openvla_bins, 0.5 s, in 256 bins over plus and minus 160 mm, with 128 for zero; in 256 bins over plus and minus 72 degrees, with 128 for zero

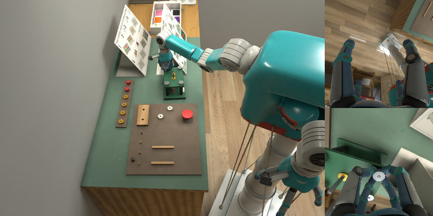R 23 -236 1552, 7 63 78, 41 -73 55, 20, tips 0 -16 123, 16 0 122, 0 17 123, -17 0 123. L 313 204 662, 6 63 77, -87 -34 35, 126, tips 0 73 123, 73 0 123, 0 -73 123, -73 0 123. Base. Camera 1165, -6 -63 -77

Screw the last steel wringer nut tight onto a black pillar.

128 128 128 133 178 190 10 128 131 126 125 128 125 129 124 125 133 128 125 128 128 128 128 128 128 255 128 128 128 128 128 128 128 128 128 128 128 128 128 128 128
